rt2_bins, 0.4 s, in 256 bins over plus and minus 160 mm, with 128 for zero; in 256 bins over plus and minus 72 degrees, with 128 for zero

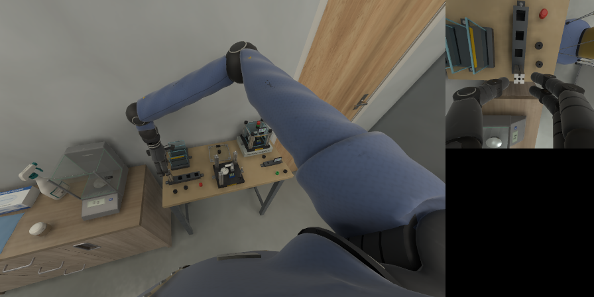R 679 172 153, -5 0 -100, -100 1 5, 41, tips 0 -33 177, 15 31 178, -15 31 178. Base. Head -14 48. Camera 135 -21 857, 64 -16 -75, -25 -97 0

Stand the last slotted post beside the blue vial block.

0 128 128 106 128 128 129 215 128 132 128 128 124 128 128 124 128 128 128 128 128 128
